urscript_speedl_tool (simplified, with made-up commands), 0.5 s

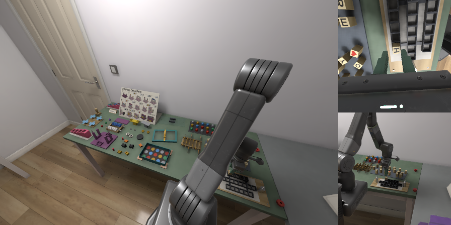R 377 681 338, 0 100 0, -33 0 -94, 27. Base. Camera 751, 0 60 80, 100 0 0

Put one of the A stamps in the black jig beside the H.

speedl(in_tool([-0.092, -0.168, -0.037, 0.01, -0.01, 0.26]), a=5)
rq_move(193)
set_base([0.000, 0.000, 0.000])
